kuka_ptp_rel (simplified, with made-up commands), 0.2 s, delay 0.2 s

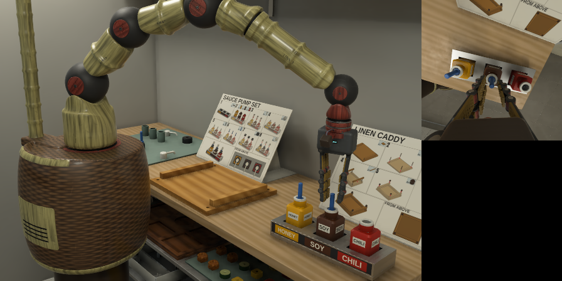R joints 74 43 22 60 0 56 -77, 238 -711 168, 0 1 -100, 6 -100 -1, 28. Torso joints 345. Base. Camera -937 -1148 664, 78 56 -28, 58 -82 0

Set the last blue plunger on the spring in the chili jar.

PTP_REL {A1 -2.09, A2 -6.44, A3 2.11, A4 6.04, A5 0.15, A6 -2.10, A7 2.51}
